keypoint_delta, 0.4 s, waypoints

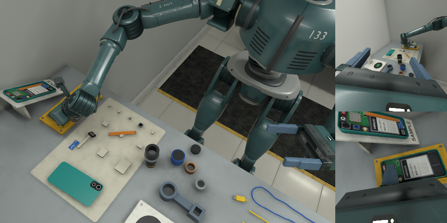R -295 742 505, -56 74 35, 54 1 84, 0. L 317 496 284, -100 6 4, 7 36 93, 110. Base. Camera 773, 9 81 58, 99 -11 0

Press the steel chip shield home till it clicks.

R496501501503504494508503502 L496500499500501500499502500 B500500500
